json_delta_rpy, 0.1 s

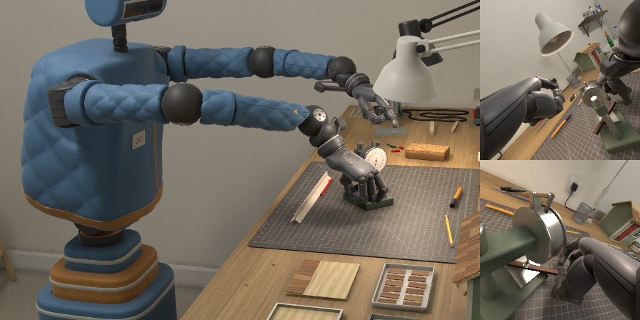R 784 -180 33, 10 14 -99, 89 -46 2, 10, tips 17 28 108, 26 64 109, 6 44 74, -13 40 66. L 799 -12 157, 32 -36 -88, -70 54 -47, 0, tips 35 -77 95, 29 -110 121, 6 -40 65, -13 -38 59. Camera 1065 -1885 668, -31 91 -29, 95 31 -5

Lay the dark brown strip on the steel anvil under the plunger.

{"right": {"position": {"x": -2.4, "y": -15.7, "z": 7.4}}, "left": {"position": {"x": 1.5, "y": 14.3, "z": 5.4}}}
